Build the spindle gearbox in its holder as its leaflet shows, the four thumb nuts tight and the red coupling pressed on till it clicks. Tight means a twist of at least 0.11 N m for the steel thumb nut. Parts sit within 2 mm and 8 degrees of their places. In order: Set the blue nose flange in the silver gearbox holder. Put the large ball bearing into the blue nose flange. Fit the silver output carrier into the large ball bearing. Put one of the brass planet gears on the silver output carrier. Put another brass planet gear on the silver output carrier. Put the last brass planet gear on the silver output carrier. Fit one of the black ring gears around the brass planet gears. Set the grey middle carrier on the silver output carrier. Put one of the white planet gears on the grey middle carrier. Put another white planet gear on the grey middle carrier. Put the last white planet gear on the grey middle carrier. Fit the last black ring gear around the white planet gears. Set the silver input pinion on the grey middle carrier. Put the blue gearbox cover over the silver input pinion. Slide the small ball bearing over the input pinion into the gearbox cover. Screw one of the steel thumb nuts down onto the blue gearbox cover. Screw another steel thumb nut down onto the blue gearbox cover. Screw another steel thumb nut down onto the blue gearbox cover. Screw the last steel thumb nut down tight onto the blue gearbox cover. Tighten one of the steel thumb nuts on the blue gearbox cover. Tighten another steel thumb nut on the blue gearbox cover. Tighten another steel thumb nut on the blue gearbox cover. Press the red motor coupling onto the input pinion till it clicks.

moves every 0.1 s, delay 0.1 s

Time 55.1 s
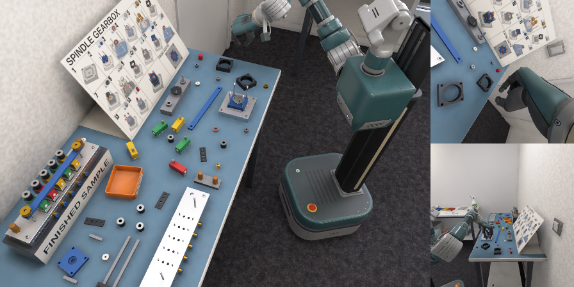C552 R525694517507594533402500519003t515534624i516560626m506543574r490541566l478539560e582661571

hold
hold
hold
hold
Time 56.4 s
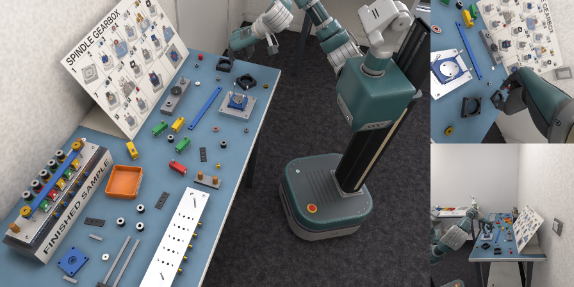C552 R521695493499595532400500495016t515525624i515568626m506544574r490541566l478539560e574656558

R490501433497479500500
R490501433497479500500
R490500433497480500500e482502460
R490500432497480500500e483504458
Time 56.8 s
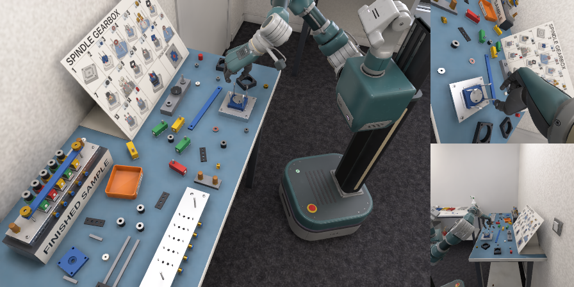C552 R517695467491596527406501466016t515525624i515568626m506544574r490541566l478539560e565655543

R490500432497479499500e483507457
R489501432497479499500e482511456
R489503433497479499500e484514454
R489505433497479500500
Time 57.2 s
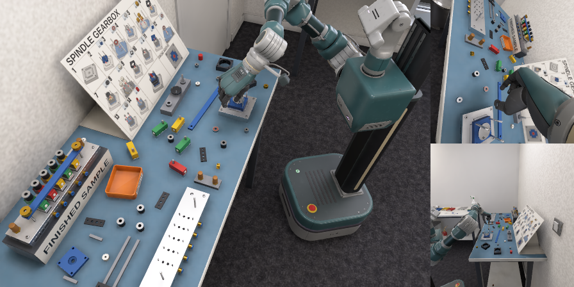C552 R512696440486597521419501442016t515525624i515568626m506544574r490541566l478539560e558657525

R490510436497480500500
R490515441498482499500
R492522452498485499500
R494527463498489500500
